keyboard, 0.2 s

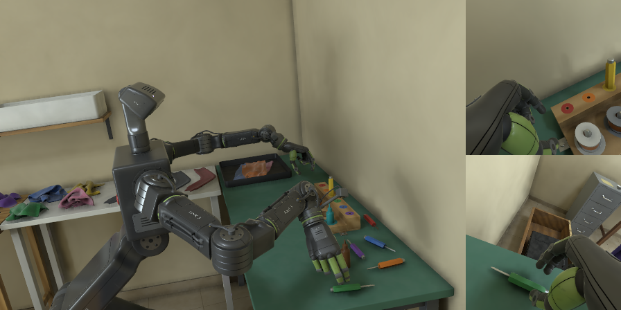R 203 610 872, 26 96 -6, 0 -6 -100, 31, tips 15 23 125, 24 70 126, 6 70 125, -10 40 66, -22 39 60. L 234 559 1531, 18 92 -34, -98 18 -5, 25, tips 15 -19 124, 15 -75 125, 6 -43 74, -10 -40 66, -21 -39 60. Base. Camera 663, -4 29 96, 99 12 0

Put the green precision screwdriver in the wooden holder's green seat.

R> w1 L> x1
